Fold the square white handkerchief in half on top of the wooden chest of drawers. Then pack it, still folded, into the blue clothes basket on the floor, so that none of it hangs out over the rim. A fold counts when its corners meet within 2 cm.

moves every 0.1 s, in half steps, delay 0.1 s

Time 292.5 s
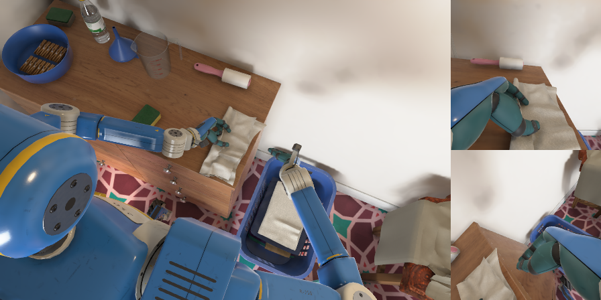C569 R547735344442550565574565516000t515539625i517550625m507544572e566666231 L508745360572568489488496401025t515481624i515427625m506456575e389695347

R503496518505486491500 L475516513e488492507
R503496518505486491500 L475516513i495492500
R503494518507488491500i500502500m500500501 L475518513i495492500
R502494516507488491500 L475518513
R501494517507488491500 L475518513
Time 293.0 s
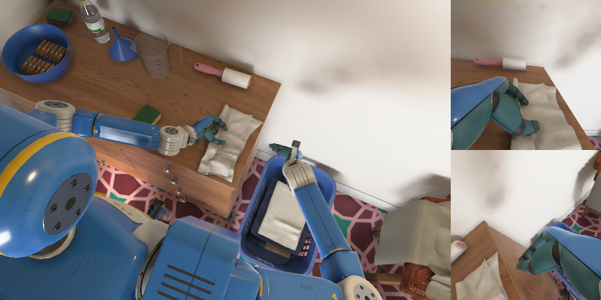C569 R548734347439551561576559527000t515539625i517550625m507544574e567666235 L505745362572568489488496401025t515481624i515426625m506456575e386694348

R501496519505488491500t500503499 L475518513i495491500
R501496519506488493500e508490518 L475518513
R501496519507488491500 L475518513
R503496518507488491500 L475518513
R501494519505488491500 L475518513
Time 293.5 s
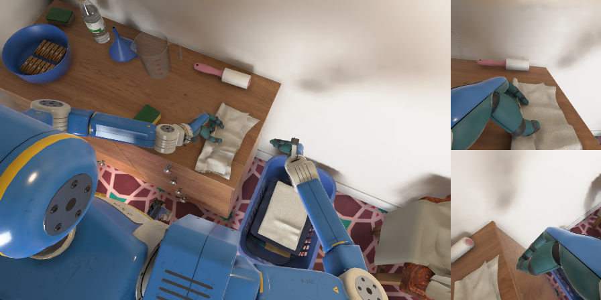C569 R549734351437552557577551539000t515539625i517550625m506544574e568664238 L501745364572568489488496401025t515481624i515426625m506456575e383693348

R503494518505488491500 L475520513
R503496518507488491500 L473520513
R501496519507486491500 L473520513
R499496518505486491500 L473520513
R499496518507486491500 L477518512i495491500
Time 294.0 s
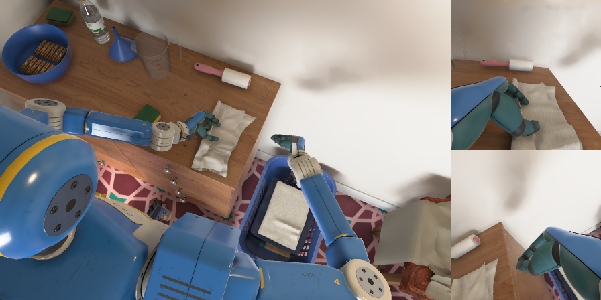C569 R550733355434554553575543550000t515539625i517550625m506544574e569663242 L498745366573568489488497401025t515481624i515426625m506456575e380692348

R499498518507486491500 L480514510
R497500519509484490500 L485510511
R497500519508484488500 L489506509e500488511
R496502517508484488500 L490502508
R494500516508482488500 L492498508
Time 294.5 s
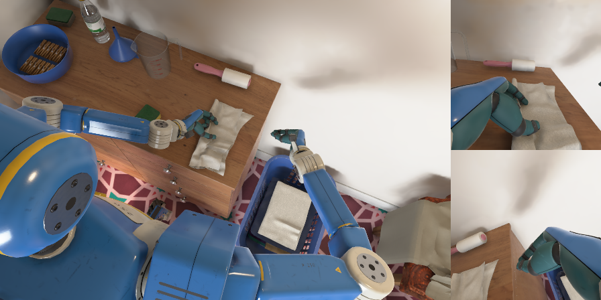C569 R550733359433556548571533562000t515539625i517550625m506544574e571660247 L496745367572568489488496401026t515481624i514425625m506456575e378691349

R494500516510482487500 L494494507496498502500
R494500516510482487500 L496490506i497495500
R494500516508482488500 L498488505t500497500i501504500m500500499
R495498515508482488500 L499484503t501493499i503512499m500500497
R495498515510484487500 L499484503t501489498i503516498
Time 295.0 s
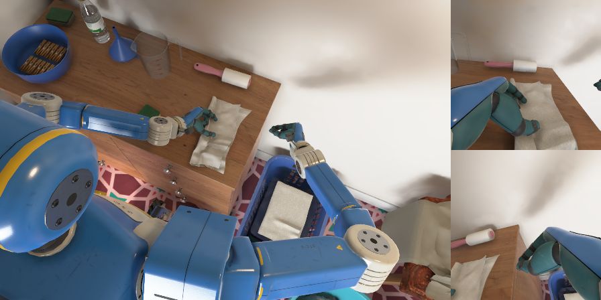C569 R549734363432560541563520575000t515539625i517550625m506544574e572654257 L496743369571569488489494401027t515480624i513420626m507456574e378689351

R493500514510484487500 L499484503t500501500i501501500m500500501
R492500512508482488500 L501484502t499506501i500497501
R495498513508482488500 L501484502
R494500516508482488500 L499486503i500499500
R494500516510484487500 L497488503t500501500
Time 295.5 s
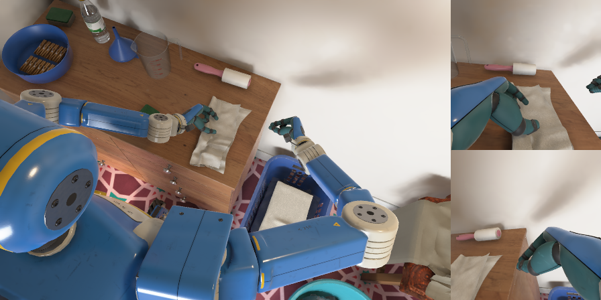C569 R548735367432564536553508585000t515539625i517550625m506544574e572647267 L497740370571569488489494401024t515480625i515425626m507456574e378688352

R493498514508486488500 L498488501
R494498507505488491500 L498490501
R497496503
L497496499
R496498500
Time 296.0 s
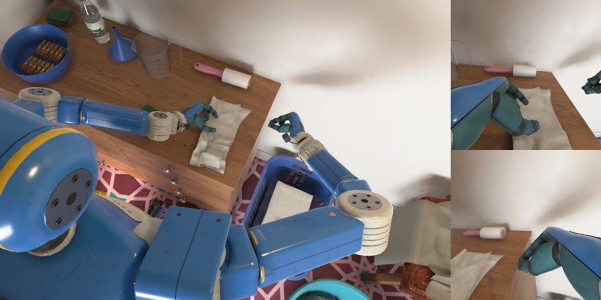C569 R548735369433567533544501590000t515539625i517550625m506544574e571647273 L496738370571569488489494401025t515480624i515426625m507456574e378687353

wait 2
Ri500502500
Rt500502499
hold
Rt500503499
R495494498t500504499i500501500
Rm500500499
hold
Rt500503499i500502500
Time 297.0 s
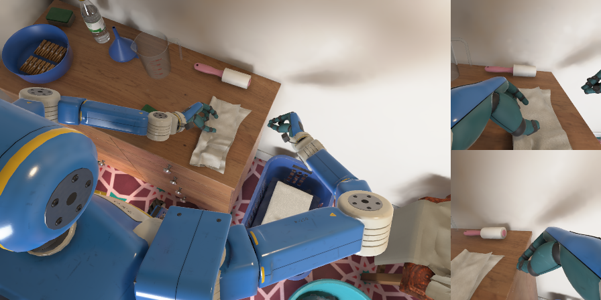C569 R547735369433567533544501590000t515539625i517550625m507544573e571647272 L496738370571569488489494401025t515480624i515426625m507456574e378687353

hold
hold
hold
hold
hold
hold
hold
hold
hold
hold
hold
hold
hold
hold
hold
hold
hold
hold
hold
hold
hold
hold
hold
hold
hold
hold
hold
hold
hold
hold
hold
hold
hold
hold
hold
hold
hold
hold
hold
hold
hold
hold
hold
hold
hold
hold
hold
hold
hold
hold
hold
hold
hold
Rt500502499
hold
Rt500503499
Rm500500499
Rt500504499i500501500
Rm500500498
Ri500502500
Ri500502500
Ri500502500
Ri500502500
Ri500502500
Ri500502500
Ri500502500
Ri500502500
hold
Rt500503499
hold
hold
hold
Ri500502500
Ri500502500
Ri500502500
Ri500502500
Ri500502500
Ri500502500
Ri500502500
Ri500502500
Ri500502500
Ri500502500
Ri500502500
Ri500502500
Ri500502500
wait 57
R487500510 L508496508498498501500
R475504523 L518498518496496502500
R463508537 L529498527496494502500e539490516
R459510543 L534498534494492502500
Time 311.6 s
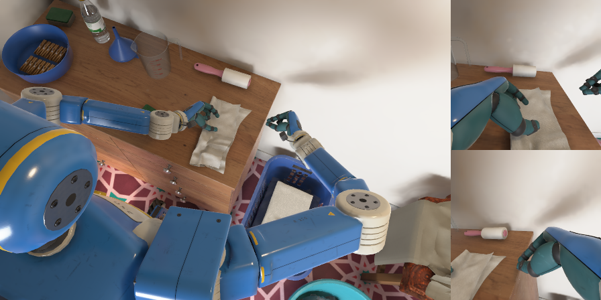C569 R545735371433567533544501590000t515538624i518550625m507544571e570648274 L498738372571569488491493401025t515481624i515426625m507456574e380687354

R455510547 L536498535494492502500
R453508548502500499500 L535498533494492502500
R455508547 L535498533494492502500
R458510544 L533498532494492502500
R464516534 L525506524496494502500
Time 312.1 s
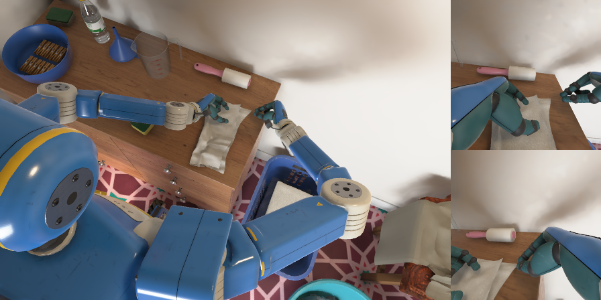C569 R535739383433567533544500590000t515538624i518550625m507544571e565656282 L507739380571570489497488401025t515481624i515426625m507456574e391685356

R476522521 L515514515496496502500
R487524510 L507518506e521500498
R493520503 L503518501e514502496
R497516499 L503514497e513504495
R497510497 L507510495e513506495
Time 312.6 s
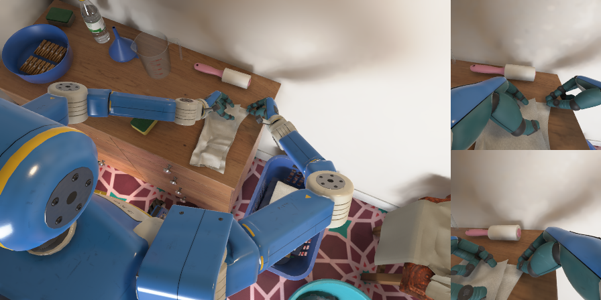C569 R530744388433567533544500590000t515538624i518550625m507544571e560662287 L512743384570571490501485401025t515481624i515426625m507456574e398685356

Rt500507498i500496498m500500499 L510502494
Rt500511496i501492496m500500497 L514500492
R497502499t500513496i501490496 L516498491
Rm500500497 L516498491
Ri501491496m500500497 L515498494
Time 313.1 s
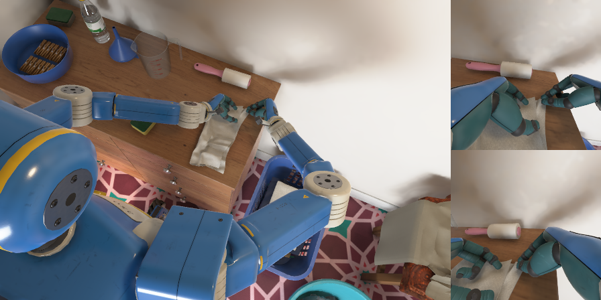C569 R530745388433567533544500590000t515539624i519548625m507544569e560663287 L515744383570571490501485401025t515481624i515426625m507456574e401686355

Rt501514496m500500497 L515498494
Ri500491496m500500497
Rt501514496m500500497
Rm500501498
Rt500513496i499488495m500501498
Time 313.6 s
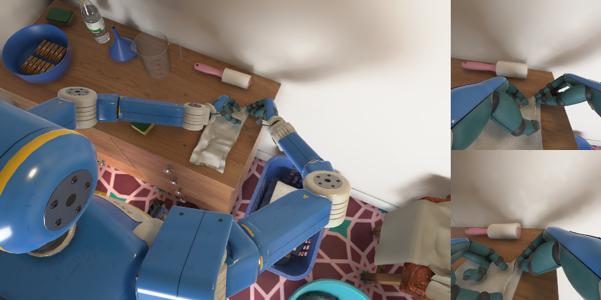C569 R530745388433567533544500590000t516541625i520550625m507544565e559663287 L518744382570571490501485401025t515481624i515426625m507456574e404687354

Ri500487495
hold
Rt501513496
L500500500
hold
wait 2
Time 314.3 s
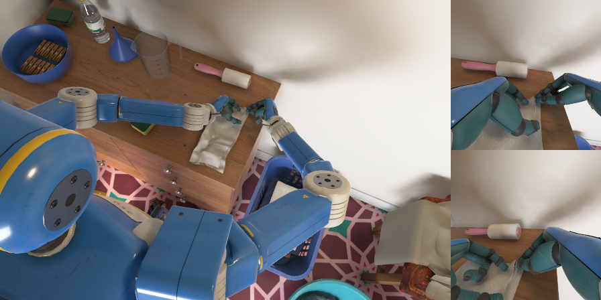C569 R530745389433567533544500590000t515541625i517550625m507545563e559663288 L518744382570571490501485401024t515481624i515426626m507456574e404687354

hold
hold
Li499500501
hold
hold
hold
L500500500500500500500
hold
Li500500499
hold
hold
Li500499500
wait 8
L503500497
L510500494
L514500492
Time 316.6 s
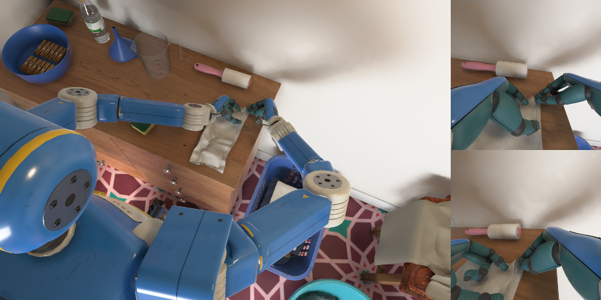C569 R530745389433567533544500590000t515541625i517550625m507545563e559663288 L518744381570571490501485401025t515480624i515426625m507456574e404687354

L516500491
L514500492
L513500490
hold
hold
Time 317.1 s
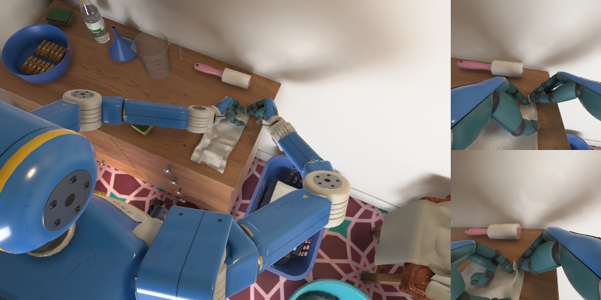C569 R530745389433567533544500590000t515541625i517550625m507545563e559663288 L522744379570571490501485401025t515480624i515425625m507456574e407687352

L502500499i501500500
hold
hold
hold
hold
hold
Li500501501
hold
Li499501500
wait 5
Li500499500
hold
hold
R502494495
R508486492
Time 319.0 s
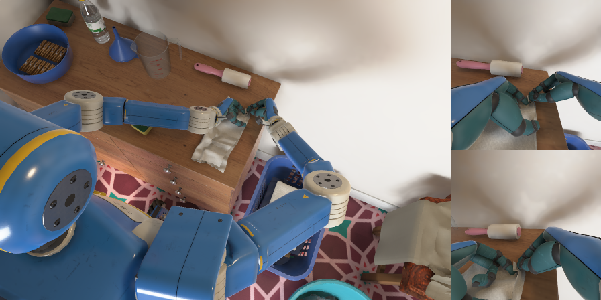C569 R530745389433567533544500590000t515541625i517550625m507545563e560663288 L522744379570571490501485401024t515480624i515426625m507456574e408688352

R522476486
R534472482
R545470477
R546474474
R541476479
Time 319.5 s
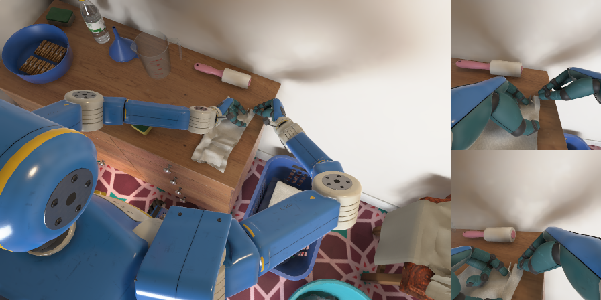C569 R536741385433567533544500590000t514541625i517550625m507545563e563656285 L523744379570571490501485401024t515480624i515426625m507456574e408688352

R532482482
R515488489t501502499i499501500m500499504
Rt501501499i500502500m500499507
Rm500499508 Li500498501
Rm500500507
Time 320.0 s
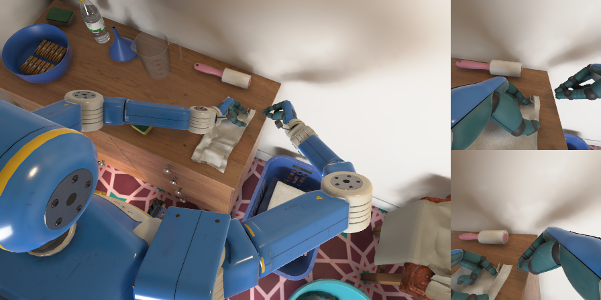C569 R543737382433567533544500590000t514539625i517550625m507544566e566651283 L523744379570571490501485401024t515480624i515426625m507456574e408688352

Rt501503499
Rm500500503
hold
Ri500501500 Li499499500
hold
Li499499499
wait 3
Ri500502500
